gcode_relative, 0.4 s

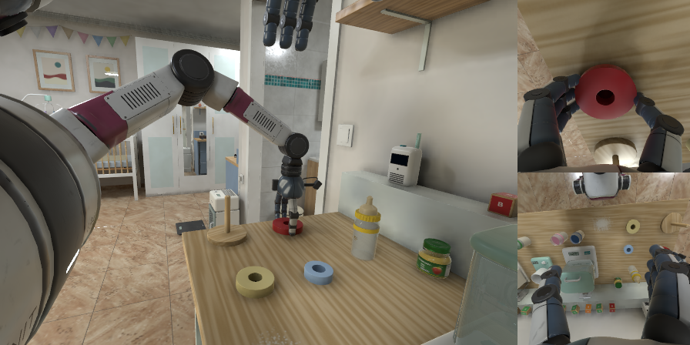R 460 -3 430, 0 0 -100, 0 100 0, 126, tips 0 -75 145, 23 74 147, 0 74 147, -23 74 147. L 652 373 23, 0 1 -100, -27 -96 0, 84, tips 0 54 145, 23 -41 147, 0 -48 147, -23 -42 147. Camera 302 -240 324, 37 91 -21, 93 -37 3

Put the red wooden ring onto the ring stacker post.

T2 G91 G1 X-10.6 Y1.4 Z53.2 A0.0 B0.0 C0.0 S68.7
